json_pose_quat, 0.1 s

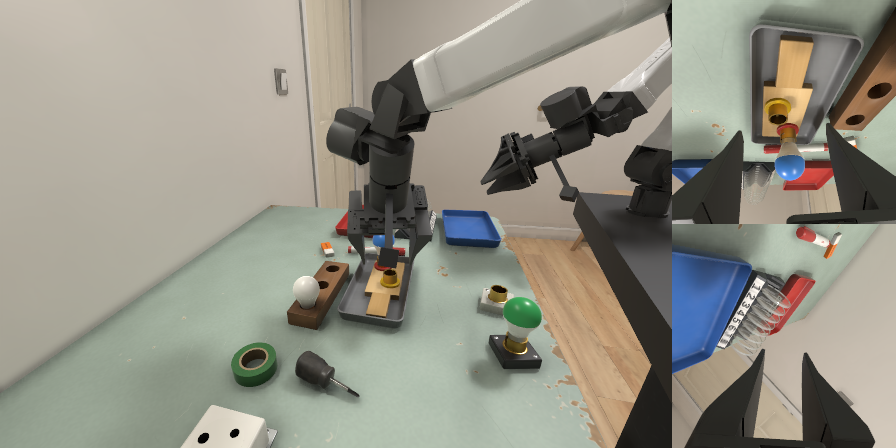R 381 -169 150, 88 1 -48, 40 53 75, 34. L 516 150 105, 17 -41 -89, 93 37 0, 73. Camera 377 588 357, 43 -82 -38, -89 -45 -5
{"right": {"position": [0.381, -0.169, 0.150], "rotation": [0.446, 0.417, 0.751, 0.252], "gripper": 0.034}, "left": {"position": [0.516, 0.150, 0.105], "rotation": [0.191, 0.547, 0.805, -0.128], "gripper": 0.073}}

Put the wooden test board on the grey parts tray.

{"right": {"rotation": [0.446, 0.417, 0.751, 0.251]}, "left": {"position": [0.500, 0.172, 0.135], "rotation": [0.244, 0.483, 0.829, -0.138]}}
